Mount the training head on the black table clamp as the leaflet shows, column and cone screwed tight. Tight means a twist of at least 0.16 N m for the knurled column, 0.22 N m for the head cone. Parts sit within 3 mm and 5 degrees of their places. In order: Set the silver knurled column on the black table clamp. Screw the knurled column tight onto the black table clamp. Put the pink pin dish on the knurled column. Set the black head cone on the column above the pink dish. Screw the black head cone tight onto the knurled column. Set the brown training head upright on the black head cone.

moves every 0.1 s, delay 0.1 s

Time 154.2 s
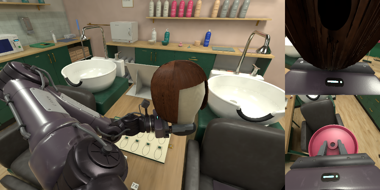C533 R621590219536565567588500452034e559563111 L545586338599489493493500400059e423540326 E562532

L502492467499512500500
L501496480499507501500
L500498491
hold
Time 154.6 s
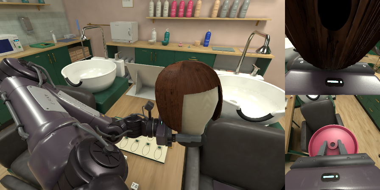C533 R621590219536565567588500452034e559563111 L546583326597489479479500402059e423539326 E562532

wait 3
L499499499
L498500499
hold
hold
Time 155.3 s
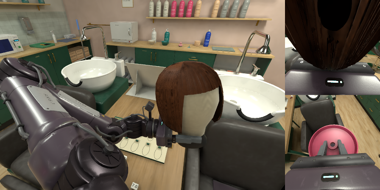C533 R621590219536565567588500452034e559563111 L546584326597489479479499402059e423539326 E562532

hold
R499498499 L500497498
R499494499e501495500 L500493499e498497498
R499488499e501489500 L499487499e498491498
R499483499e501483500 L498482499e499484500
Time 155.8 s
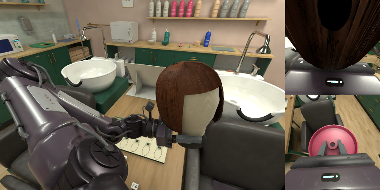C533 R621589219536565567588501452034e559563111 L546583326597489479479499402059e422540325 E562532

R499478499e501478500 L499478499e500478500
R499474499e502477501 L499474499e499476498
R499472499e503478501 L499471499e498476496
R499475498e501478501 L499474498e499477498
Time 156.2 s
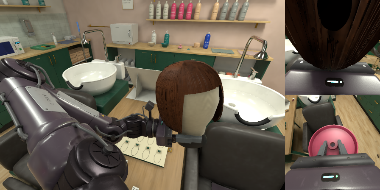C533 R621588220536565567588500452034e560562111 L546583326597489479479499402059e422538324 E562532

R499478499e501478500 L499476498e500478500
R499478499e501477500 L499477499e500478500
R499478499e500477500 L499477499e500478500
R499477499e501477500 L499476499501501501490e500478500
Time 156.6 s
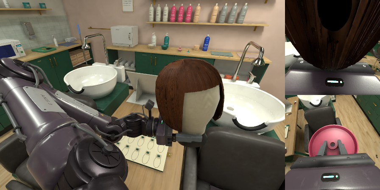C533 R621588219536565567588500452034e560562111 L546582326597489479479499402058e422538324 E562532

R499476499e501477500 L499476499e500477500
R499476499e501477500 L499476499e500477500
R499478499e501478500 L499477499e501479501
R499478499e501478500 L499477499e501479501
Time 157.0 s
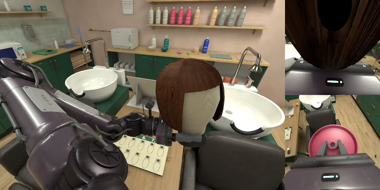C533 R621588219536565567588500452034e560562111 L546582326597489478478500402058e422538324 E562532

R499477499e500478500 L499477499e501478501
R499477499e501477500 L499476498e500478500
R499477498e501477500 L499476498e500478500
R499480498e500478500 L499479499e501479502
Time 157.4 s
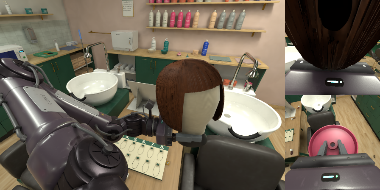C533 R621588219536565567588500452034e560562111 L546582325597489478478500402058e422538324 E562532

R499485499e499480499 L499484499e503482504
R499490499e499487500 L499490499e502489503
L499495499
hold
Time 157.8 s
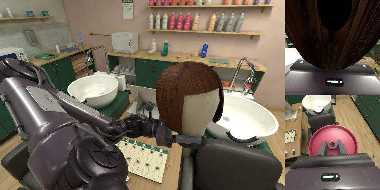C533 R622590219536565567588500452034e559564110 L546584325597489478478500402058e422540326 E562532

R498499499
hold
hold
E498500
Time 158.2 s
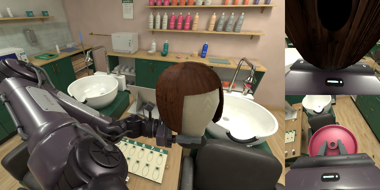C533 R621590219536565567588500452034e559564111 L546584325597489478478500402058e422540325 E562532

E486500
E464500
E436500
E407499
E381499
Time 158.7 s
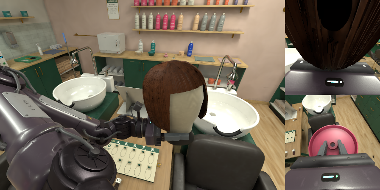C533 R621590241524565573595500469034e579564123 L528584332599489496496500400058e406540310 E552532

E360499
E345499
E337499
E335499
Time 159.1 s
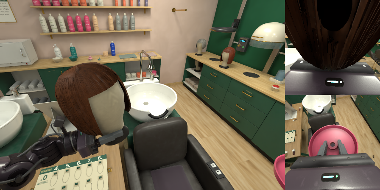C533 R591590308477565573596500529034e625564187 L463584329584489554554500416058e376540241 E517532

E340499
E352499
E370499
E393500
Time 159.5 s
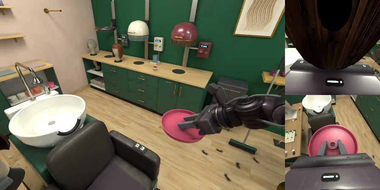C533 R519590347436565542555500584034e622564276 L407584281530489595595500470058e397540158 E477532

E421500
E452500
L501498499
hold
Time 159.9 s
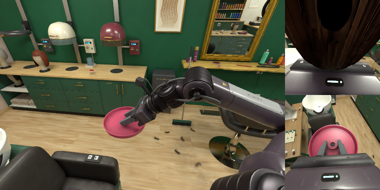C533 R479590347426565518524500597034e600564314 L395584248497489599600500503058e425540128 E458532

hold
hold
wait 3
B500497502
B501490506
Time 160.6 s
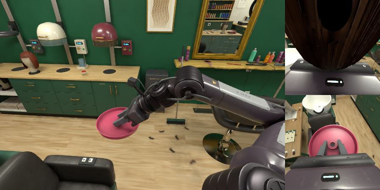C533 R477590347426565517523500597034e598564316 L394584246495489599600500505058e428540127 E457532

B502482511
B503474516
B503467521
B504460525
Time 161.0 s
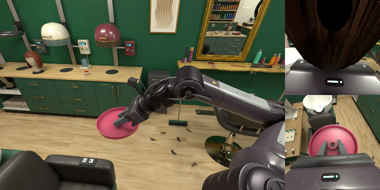C532 R477590347426565517523500597034e600564319 L395584246495489599600500505058e430540128 E457532

B505454529
B506450532
B506446535
B506442537
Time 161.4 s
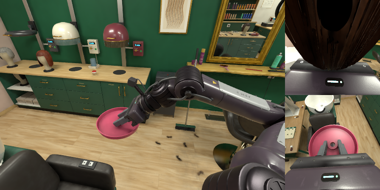C533 R477590347426565517523500597034e599564320 L394584246495489599600500505058e431540128 E457532

B507439539
B508438540
B508437540
B507438539
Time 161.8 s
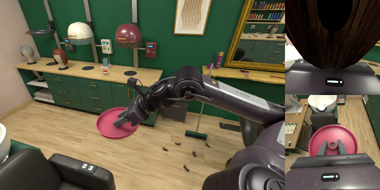C533 R476590347426565517523500597034e599564320 L394584246495489599600500505058e431540128 E457532

B507440538
B507442537
B506445535
B506450532
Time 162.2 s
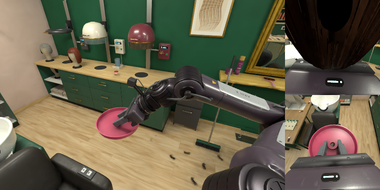C533 R476590347426565517523501597034e598564319 L394584246495489599600500505058e430540127 E457532

B505455529
B504461525
B503468521
B503475516
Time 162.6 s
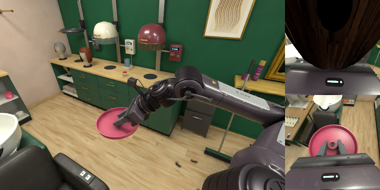C533 R476590346425565517523501597034e598564317 L394584245495490599600500505058e428540126 E457532

B502483511
B501491506
B500497502
B500496503
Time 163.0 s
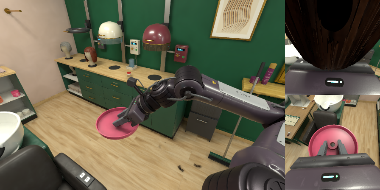C533 R476590346425565517523501597034e597564315 L394584245495490599600500505058e427540126 E457532

B502492506
B503486511
B504480514
B505475517
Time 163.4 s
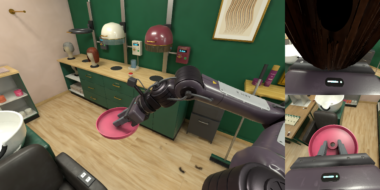C532 R477590347426565517523500597034e599564319 L395585246495489599600499505058e430540128 E457532

B507471520
B508468524
B508464528
B509460531
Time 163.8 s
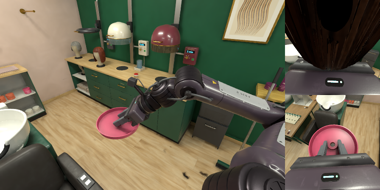C533 R477590347426565517523500597034e598564316 L394584246495489599600500505058e427540127 E457532

B511456533
B512452535
B512449538
B513446541
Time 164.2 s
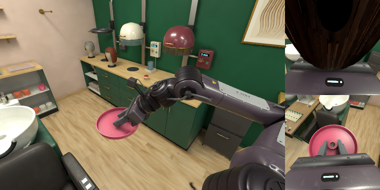C533 R477590347426565517523500597034e598564320 L394584246495489599600500505058e431540128 E457532

B514443542
B515441544
B515439546
B516437547
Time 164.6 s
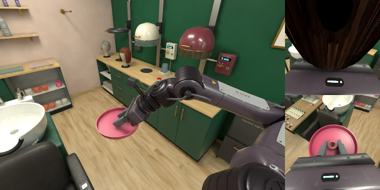C533 R476590347426565517523500597034e598564321 L394584246495489599600500505058e431540128 E457532

B516436547
B517435548
B517435549
B517435550
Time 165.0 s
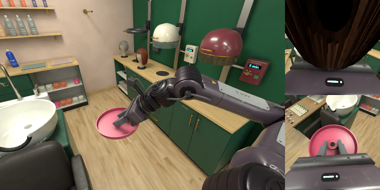C533 R476590347426565517523500597034e598564321 L394584246495489599600500505058e431540128 E457532

B516435550
B516435549
B516435548
B516436547
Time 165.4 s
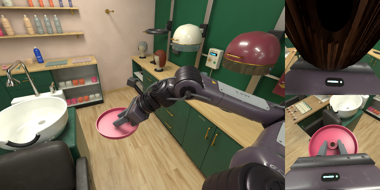C533 R476590347426565517523500597034e598564316 L394584246495489599600500505058e427540127 E457532

B516438546
B515440545
B514443543
B514445541
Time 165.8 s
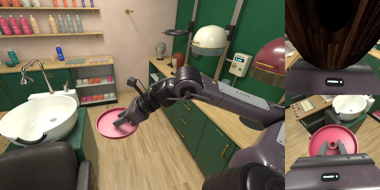C533 R476590347426565517523501597034e597564315 L394584246495489599600500505058e427540126 E457532

B513448539
B512451537
B511454534
B510457532
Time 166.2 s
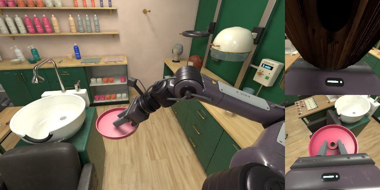C533 R476590347426565517523501597034e598564319 L394584246495489599600500505058e430540127 E457532

B509462529
B508466525
B507470522
B505475519
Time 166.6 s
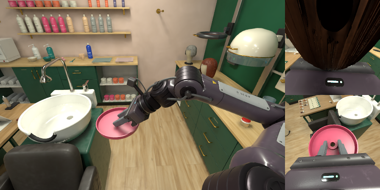C533 R477590346426565517523501597034e598564317 L394584246495489599600500505058e429540127 E457532

B504480515
B504484512
B503489509
B501494505
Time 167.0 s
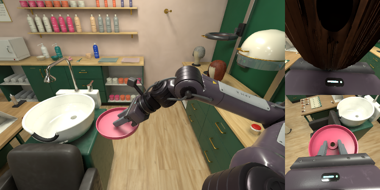C533 R477590346425565517523501597034e598564315 L394584245495489599600500505058e427540126 E457532

B500497501
B501497500
B503494502
B504490504
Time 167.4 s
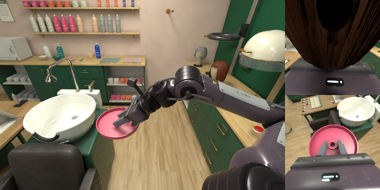C532 R477590347426565517523500597034e598564317 L394584246495489599600500505058e428540127 E457532

B506486505
B508482505
B509478506
B510475508
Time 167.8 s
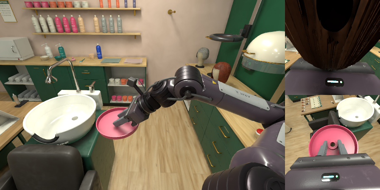C533 R477590347426565517523500597034e598564316 L394584246495489599600500505058e427540127 E457532

B512472509
B514469510
B515466511
B516463512
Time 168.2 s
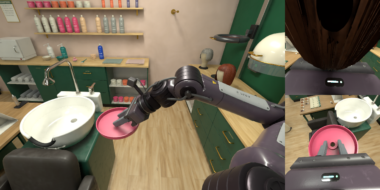C533 R477590347426565517523500597034e598564316 L394584246495489599600500505058e427540127 E457532

B517460513
B519456514
B520454514
B521451515
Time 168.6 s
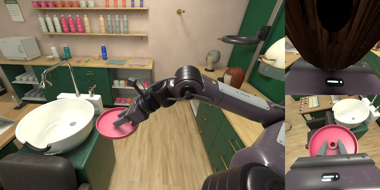C533 R477590347426565517523500597034e599564319 L394584246495489599600500505058e429540129 E457532

B522449516
B524446518
B525444518
B526442518
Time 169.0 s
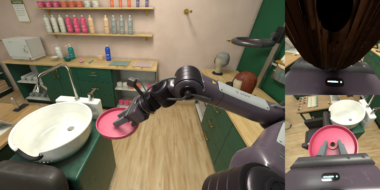C533 R477590347426565517523500597034e598564316 L394584246495489599600500505058e427540127 E457532

B526441519
B527439520
B527438520
B528436520
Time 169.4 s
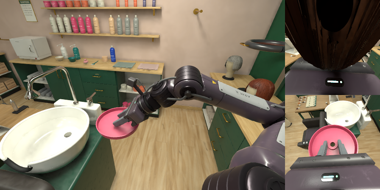C533 R477590347426565517523500597034e599564320 L394584246495489599600500505058e429540130 E457532

B529435520
B529434521
B529434522
B530433522
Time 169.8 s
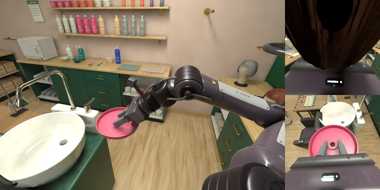C533 R477590347426565517523500597034e599564320 L394584246495489599600500505058e430540130 E457532

B530433521
B530432521
B530432522
B530433522
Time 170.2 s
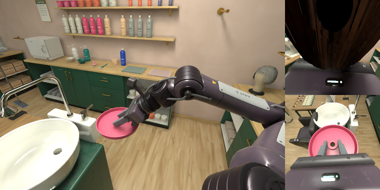C533 R477590347426565517523500597034e599564320 L394584246495489599600500505058e430540130 E457532

B529434521
B529434521
B529434521
B528436520
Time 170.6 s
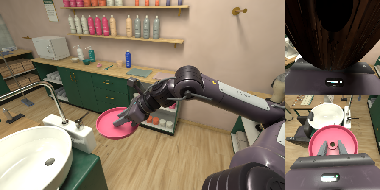C533 R477590347426565517523500597034e599564320 L394584246495489599600500505058e429540130 E457532

B528438520
B527439520
B526440519
B525442518
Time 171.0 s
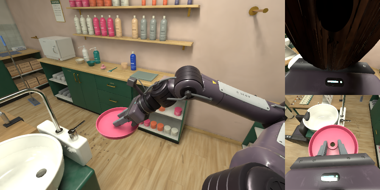C533 R477590347426565517523501597034e599564319 L394584246495489599600500505058e429540129 E457532

B525444518
B524446517
B523448516
B521451516
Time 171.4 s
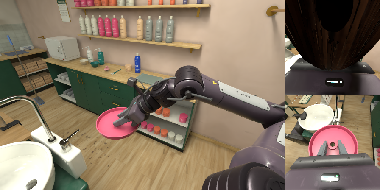C533 R477590347426565517523500597034e598564315 L394584246495489599600500505058e427540126 E457532

B520454515
B519457514
B518459513
B516462512
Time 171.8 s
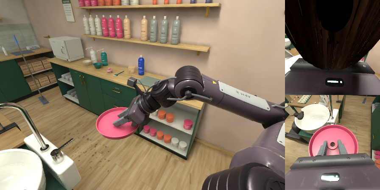C533 R477590346426565517523501597034e598564315 L394584245495489599600500505058e427540126 E457532

B515465511
B514468510
B512472509
B510475508
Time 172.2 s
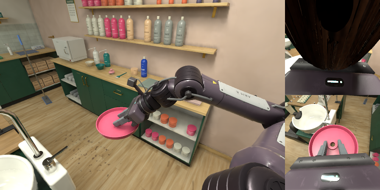C533 R477590346426565517523501597034e598564315 L394584245495489599600500505058e427540126 E457532

B509479507
B508482506
B506486504
B504489503
